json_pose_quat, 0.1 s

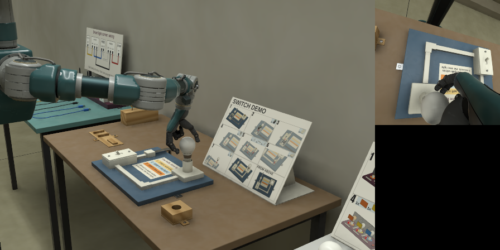R 611 -126 127, 40 -24 -88, -77 44 -47, 69, tips 15 5 124, 24 89 125, 7 89 125, -10 40 66, -21 39 60. Base. Camera -190 -1410 688, 51 81 -31, 85 -53 -1
{"arm": {"position": [0.611, -0.126, 0.127], "rotation": [0.119, -0.488, 0.839, -0.210], "gripper": 0.069, "thumb": [0.015, 0.005, 0.124], "index": [0.024, 0.089, 0.125], "middle": [0.007, 0.089, 0.125], "ring": [-0.010, 0.040, 0.066], "little": [-0.021, 0.039, 0.060]}, "base": [0.000, 0.000, 0.000]}

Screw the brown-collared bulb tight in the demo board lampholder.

{"arm": {"position": [0.611, -0.128, 0.127], "rotation": [0.162, -0.661, 0.711, -0.178]}}
